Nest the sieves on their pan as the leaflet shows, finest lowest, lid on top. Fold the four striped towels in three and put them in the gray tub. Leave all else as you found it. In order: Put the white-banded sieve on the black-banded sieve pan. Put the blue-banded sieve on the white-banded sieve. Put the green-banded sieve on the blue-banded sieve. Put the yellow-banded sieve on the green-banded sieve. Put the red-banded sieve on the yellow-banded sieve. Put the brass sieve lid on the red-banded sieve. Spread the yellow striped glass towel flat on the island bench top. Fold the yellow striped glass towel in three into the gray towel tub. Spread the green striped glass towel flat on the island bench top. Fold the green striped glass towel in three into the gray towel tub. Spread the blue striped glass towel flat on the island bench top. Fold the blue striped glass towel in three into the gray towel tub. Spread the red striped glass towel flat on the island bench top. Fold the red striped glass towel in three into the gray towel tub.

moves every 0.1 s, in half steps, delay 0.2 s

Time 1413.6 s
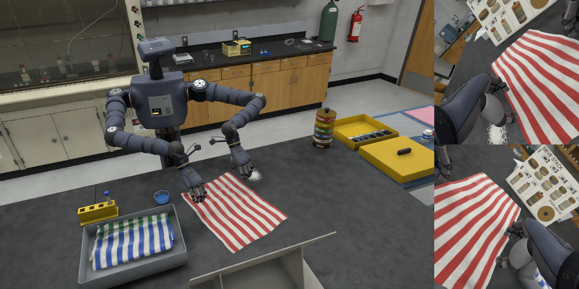C532 R469704482500600500566500425052t515513625i521580626m504581625r488581622l472583609e376652526 L516704515500600500451500587052t515487624i521420626m504420626r488420622l472417609e548651605

R507542490 L503544492
R507550492 L503550492
R504548494 L502548496
R502536498 L502536500e498504496
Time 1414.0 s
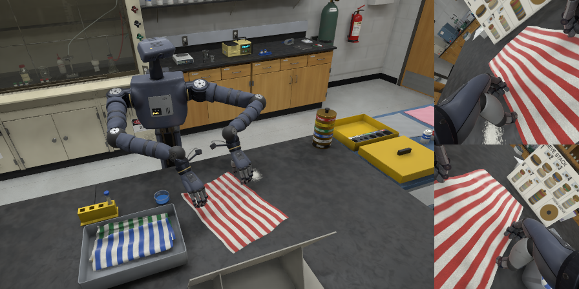C532 R470711481500600500566500425052t515513625i521580626m504581625r488581622l472583609e379655527 L517711514500600500451500587052t515487624i521420626m504420626r488420622l472417609e547653604

R500522500 L500522500
R498510500 L500508500
hold
R500506498500500500500 Lm500499500
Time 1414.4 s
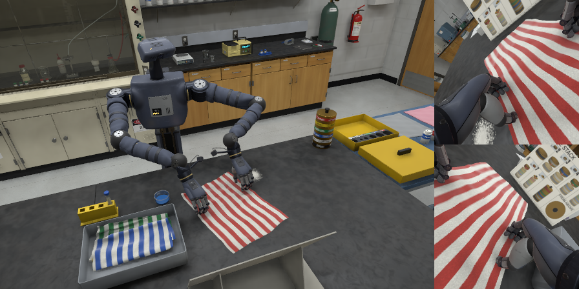C532 R471719480500600500566500425052t515513625i521580626m504580625r488581622l472583609e381659529 L517719513500600499451500587052t515487624i521420626m504421625r488420622l472417609e547655603

hold
Rt500505500i500496500m500496500r500496500l500495500 Lt500496500i500504499m500504500r500504500l500503500
Ri500495500m500495500r500495500l500494500 Lt500495500i500505500r500505500l500504500
Ri500495500r500495500l500494500 Li500505500m500505500r500505500l500504500
Rt500505500i500495500m500495500r500495500l500494500 Lt500495500i500504500m500505500r500505500l500504500
